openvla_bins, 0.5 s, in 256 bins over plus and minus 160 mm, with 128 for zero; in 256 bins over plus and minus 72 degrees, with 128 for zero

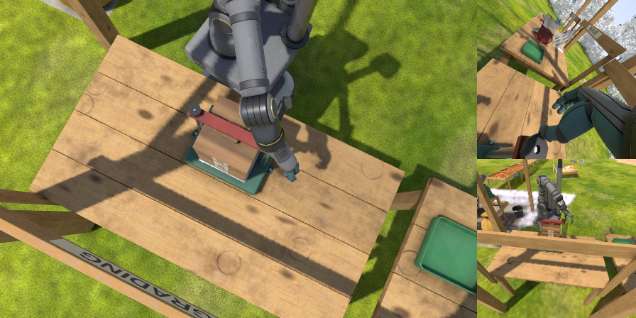R 109 8 928, -2 15 99, 59 80 -11, 37, tips 18 17 104, 18 67 105, 3 67 105. Base. Camera 1276, 1 -15 -99

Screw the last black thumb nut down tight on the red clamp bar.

120 104 132 128 128 123 139 126 124 128 128 128 128 128 128 128 128 128 128
